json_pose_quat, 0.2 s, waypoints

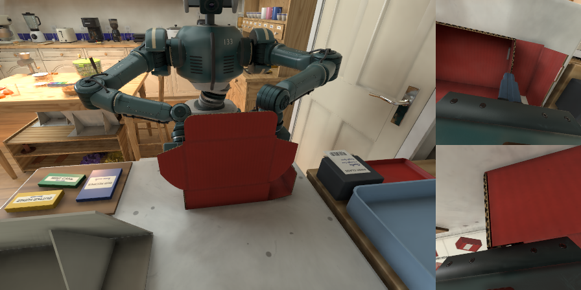R 544 -120 36, 71 1 -70, -2 100 -1, 10. L 523 108 66, -1 1 -100, 1 100 1, 0. Base. Camera 981 -83 448, -83 10 -54, 12 99 1
{"right": {"position": [0.544, -0.120, 0.036], "rotation": [0.384, -0.012, 0.923, -0.002], "gripper": 0.010}, "left": {"position": [0.523, 0.108, 0.066], "rotation": [0.004, -0.005, -1.000, -0.005], "gripper": 0.000}, "base": [0.000, 0.000, 0.000]}

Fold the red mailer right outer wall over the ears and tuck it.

{"right": {"position": [0.545, -0.120, 0.012], "rotation": [0.382, -0.005, 0.924, -0.018], "gripper": 0.016}, "left": {"position": [0.525, 0.110, 0.079], "rotation": [0.007, -0.005, -1.000, -0.004], "gripper": 0.011}, "base": [-0.001, 0.000, 0.000]}
